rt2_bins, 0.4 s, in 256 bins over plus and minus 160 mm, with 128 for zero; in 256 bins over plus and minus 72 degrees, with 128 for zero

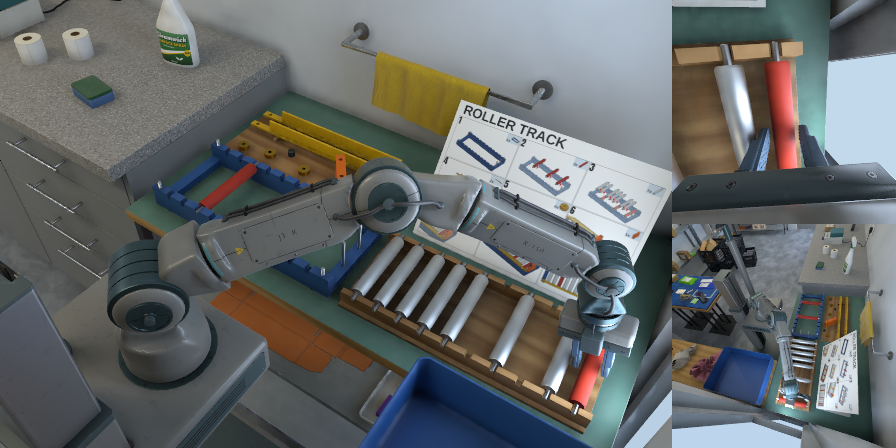R 456 -610 42, 1 -21 -98, 2 -98 21, 36. Base. Camera -247 -539 912, 59 39 -70, 56 -83 1

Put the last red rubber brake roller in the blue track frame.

0 129 127 124 128 128 128 172 128 128 128
